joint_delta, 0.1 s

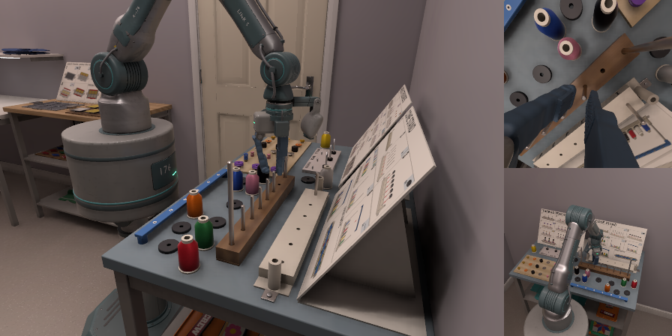R joints 11 36 106 0 38 55, 557 -98 96, 0 0 -100, 91 42 0, 21. Torso joints 236. Base. Camera 716 -834 395, -27 89 -37, 95 30 1

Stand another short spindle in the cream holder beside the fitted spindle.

R501515506500479499500 B500500500
